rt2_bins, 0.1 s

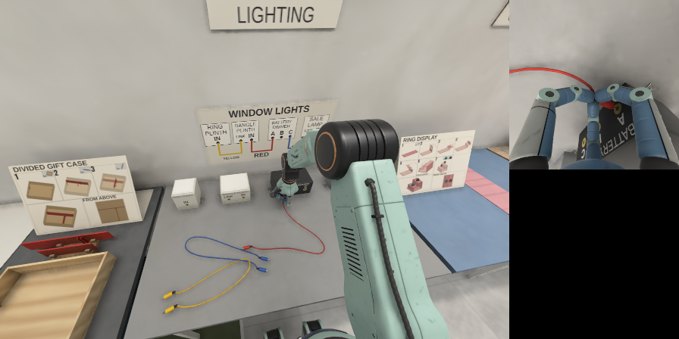R 531 -28 31, 4 -1 -100, 100 1 4, 4, tips 0 -9 133, 9 5 133, -10 4 133. Base. Head -9 43. Camera 55 197 705, 72 -12 -68, -16 -99 0

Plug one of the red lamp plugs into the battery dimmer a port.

0 131 128 128 129 126 128 255 128 128 128 128 128 128 128 128 128 128 128 128 128 128
